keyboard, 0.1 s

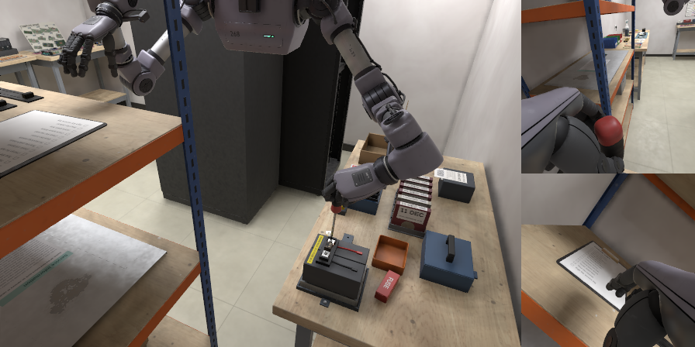R -408 212 833, -11 97 -23, -33 -26 -91, 96, tips 15 -12 123, 26 105 124, 5 106 125, -16 106 122, -40 102 103. L 199 476 682, -10 87 48, 99 3 15, 24, tips 15 -26 124, 22 -66 125, 5 -65 125, -12 -43 56, -28 -41 51. Base. Camera 755, 0 52 85, 100 0 0

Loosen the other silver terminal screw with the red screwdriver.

L> f2 q5 x15
